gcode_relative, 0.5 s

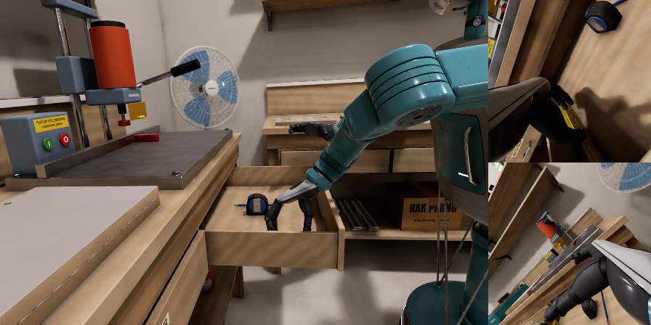R 517 -232 245, 31 95 5, 94 -32 13, 96, tips 15 -12 123, 21 106 124, 4 106 125. L 592 130 52, 8 31 -95, -99 16 -4, 53, tips 13 -12 124, 21 -80 126, 4 -80 126. Camera 601 775 412, 14 -96 -26, -99 -13 -6

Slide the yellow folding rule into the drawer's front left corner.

T1 G91 G1 X0.0 Y-0.1 Z0.0
T2 G91 G1 X-20.4 Y-24.5 Z77.6 A-0.3 B-21.3 C-0.1 S52.8
T2 M100 (thumb) 1.8 -0.3 1.1
